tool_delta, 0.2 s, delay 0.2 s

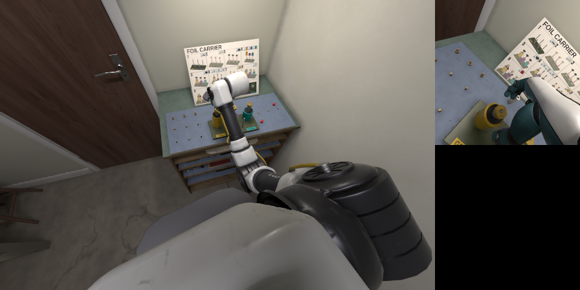R 4 522 520, 0 100 0, -43 0 90, 69, tips 15 6 125, 24 88 126, 7 92 125, -10 40 66, -21 39 60. Base. Camera 672, 0 86 52, 100 0 0

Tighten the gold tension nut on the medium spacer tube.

R423487456500500473478t500508499i500492500m500490500r500500499l500500500 B500500500
